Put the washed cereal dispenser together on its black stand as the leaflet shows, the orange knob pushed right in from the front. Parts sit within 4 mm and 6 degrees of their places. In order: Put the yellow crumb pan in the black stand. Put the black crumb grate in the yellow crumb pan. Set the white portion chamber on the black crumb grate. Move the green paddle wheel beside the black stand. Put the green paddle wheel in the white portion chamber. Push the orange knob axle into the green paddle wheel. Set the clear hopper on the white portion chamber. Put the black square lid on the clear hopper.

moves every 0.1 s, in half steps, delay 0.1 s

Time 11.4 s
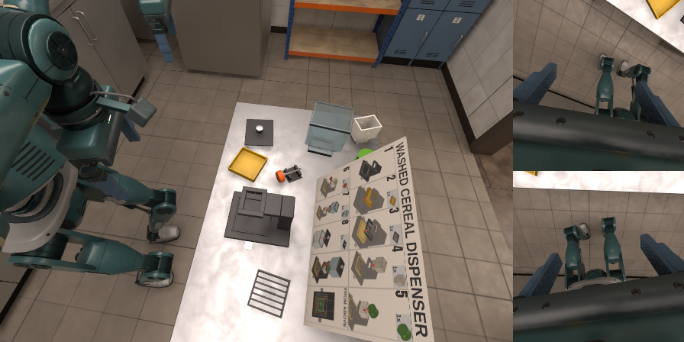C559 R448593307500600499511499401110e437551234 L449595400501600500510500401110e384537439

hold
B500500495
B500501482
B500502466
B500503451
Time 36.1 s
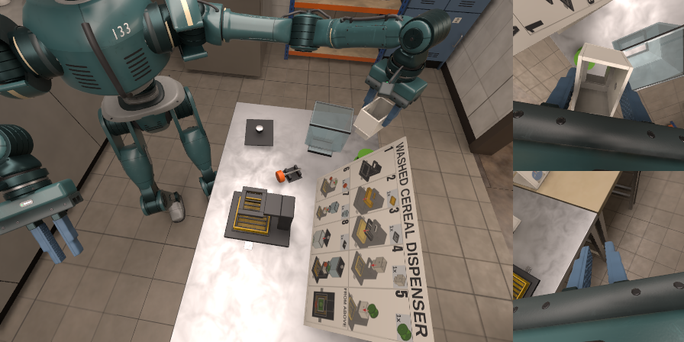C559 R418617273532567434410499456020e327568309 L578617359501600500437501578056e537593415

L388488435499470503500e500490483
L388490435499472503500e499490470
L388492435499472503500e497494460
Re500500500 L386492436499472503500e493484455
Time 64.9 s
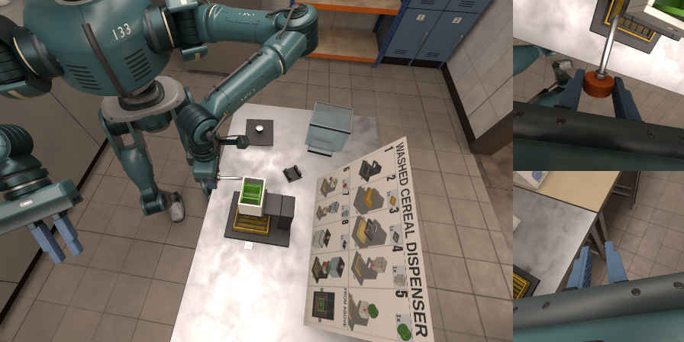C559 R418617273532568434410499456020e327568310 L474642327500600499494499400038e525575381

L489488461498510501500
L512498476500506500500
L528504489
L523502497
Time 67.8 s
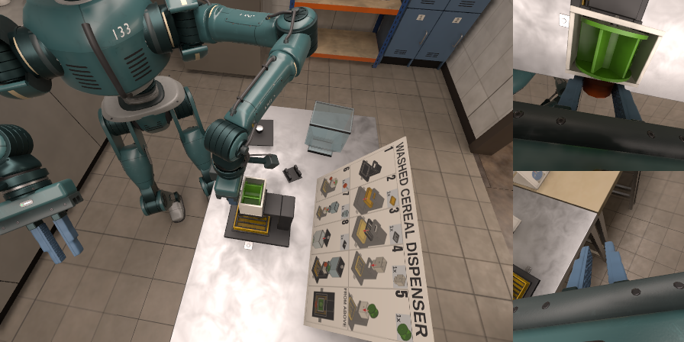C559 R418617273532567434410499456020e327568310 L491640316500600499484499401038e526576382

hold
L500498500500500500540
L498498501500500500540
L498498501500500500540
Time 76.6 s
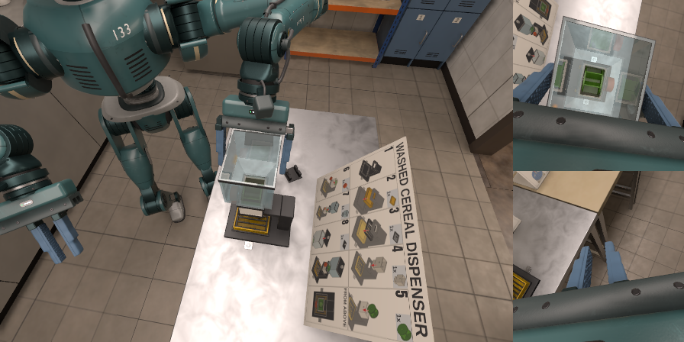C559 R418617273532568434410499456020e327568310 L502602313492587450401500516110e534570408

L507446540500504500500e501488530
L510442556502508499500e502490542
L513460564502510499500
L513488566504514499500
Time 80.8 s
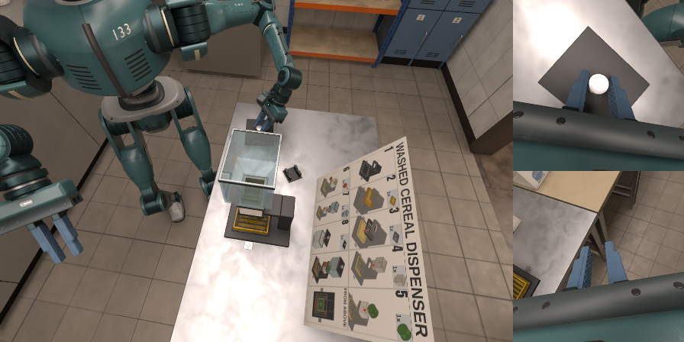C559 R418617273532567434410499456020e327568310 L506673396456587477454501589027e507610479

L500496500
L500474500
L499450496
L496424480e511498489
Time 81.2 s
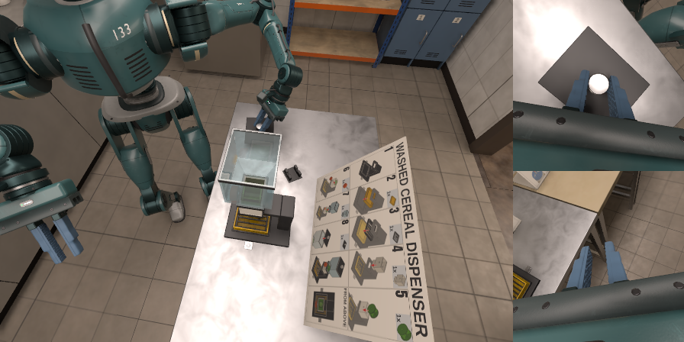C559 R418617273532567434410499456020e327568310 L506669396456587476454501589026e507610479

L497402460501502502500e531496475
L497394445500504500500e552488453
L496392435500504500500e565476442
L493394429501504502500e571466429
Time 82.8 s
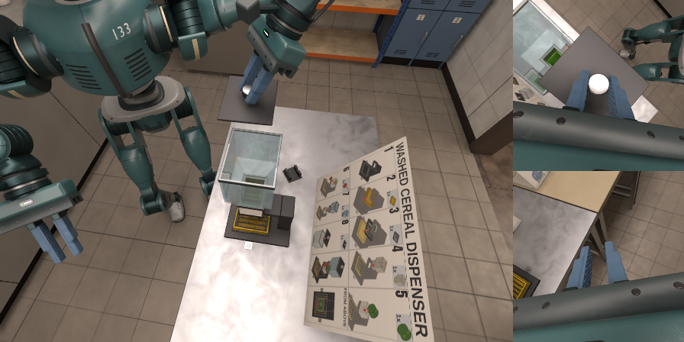C559 R418617273532567434410499456020e327568310 L499582339454587481462500593026e534567420

L506500392498504501500
L510516406e476484423
L508524428
L506530457
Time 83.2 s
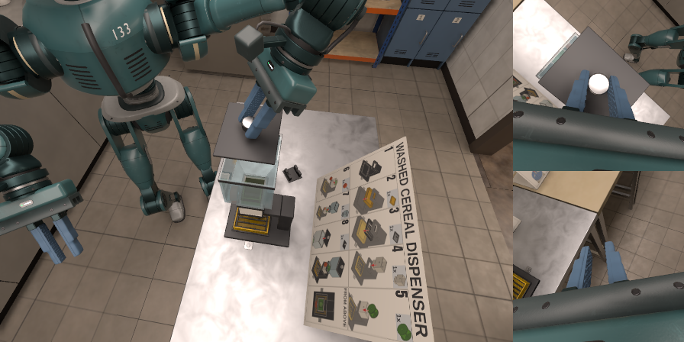C559 R418617273532567434410499456020e327567310 L500582318453587483465500594026e529561399

L503532481
L504522494
hold
hold
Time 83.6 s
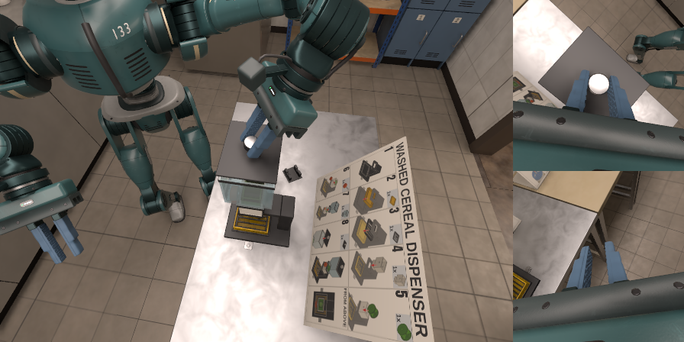C559 R418617273532567434410499455020e327567309 L500587314453587482464500593026e528562395

hold
L499504503499502498500
L498508505
L499512503
L500516500
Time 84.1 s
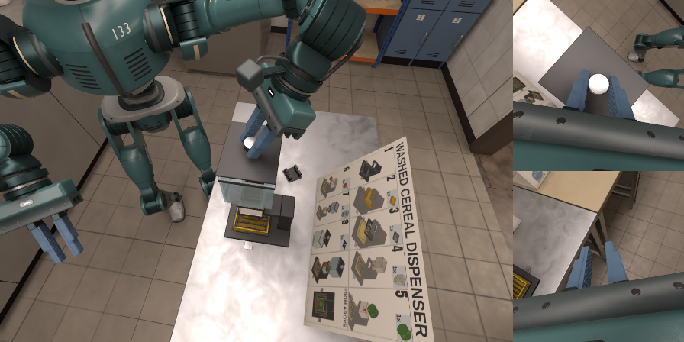C559 R418617273532567434410499456020e327567309 L500588314454587482465501594026e528563396

L500518500
L500514500
L500508500
hold
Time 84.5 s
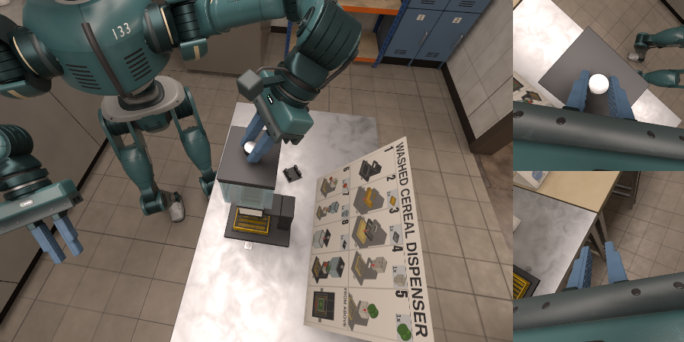C559 R418617273532567434410499456020e327567309 L500591314454587482465501594026e529564396

hold
L503504501500500500537
L503502501
hold
L503494501
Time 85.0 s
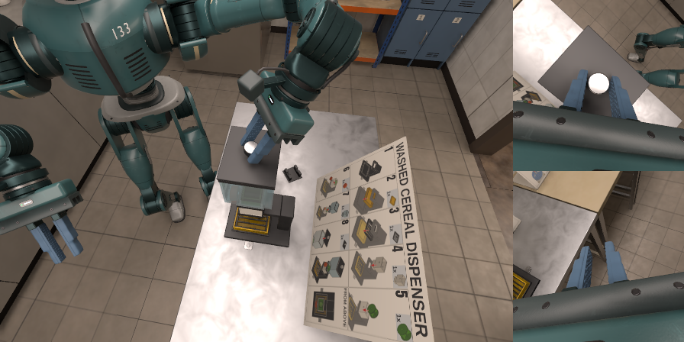C559 R418617273532567434410499456020e327568309 L500592314454587482465501594040e529565396

L510480503
L516466509
L519456525e498482518
L516450545
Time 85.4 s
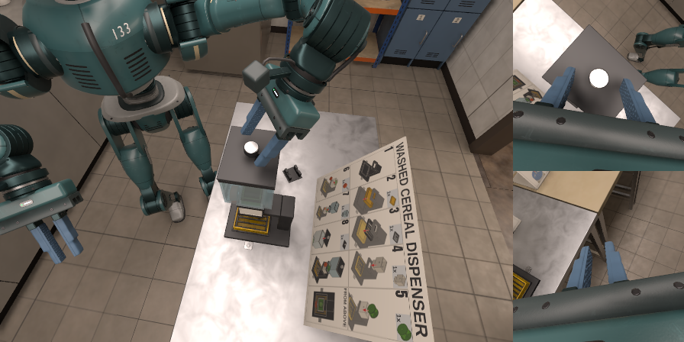C559 R418617273532567434410499456020e327567309 L502588315454587482465501594063e529563396

L508452570
L503456587
L498464587
L495472575e510506556
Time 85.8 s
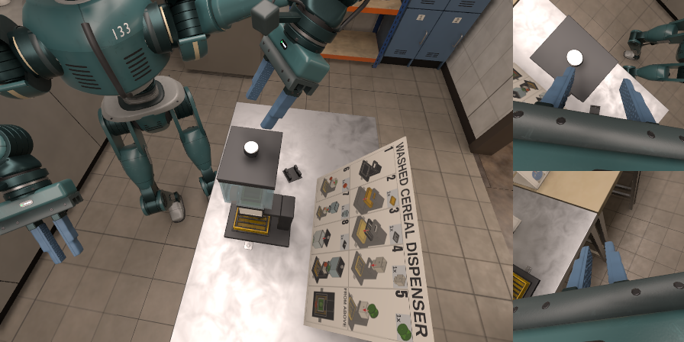C559 R418617273533567434410499455020e327567309 L505577329454587481465501594063e531562407

L496480560e505504545
L495486543
L498492522
L500496506
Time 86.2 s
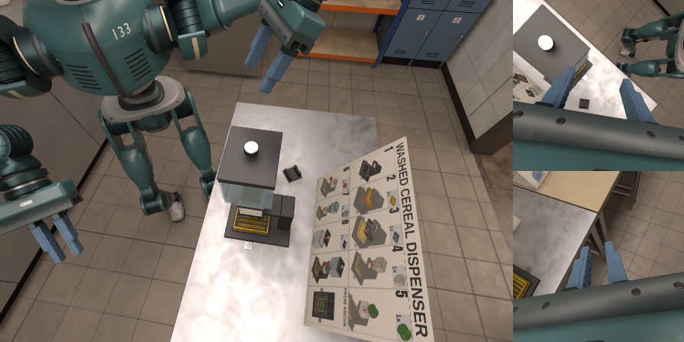C559 R418617273532567434410499455020e327568310 L504572344454587481465501594063e533564418

hold
hold
hold
hold
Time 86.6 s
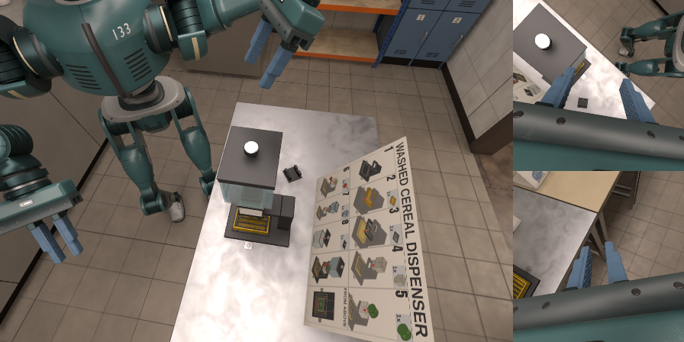C559 R418617273532567434410499456020e327568310 L504572344454587482465501594063e533564418

hold
hold
hold
hold
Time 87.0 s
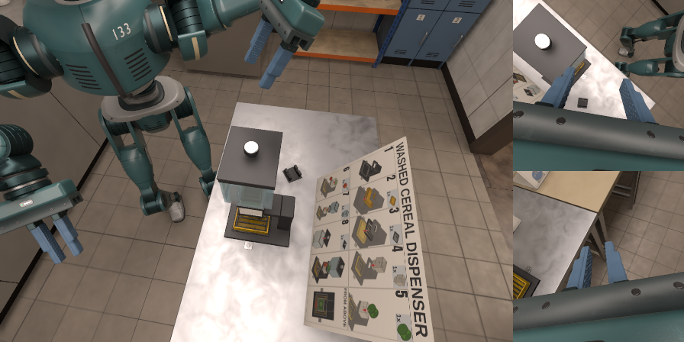C559 R418617273532567434410499456020e327568310 L504572344454587482465501594063e533564418

done
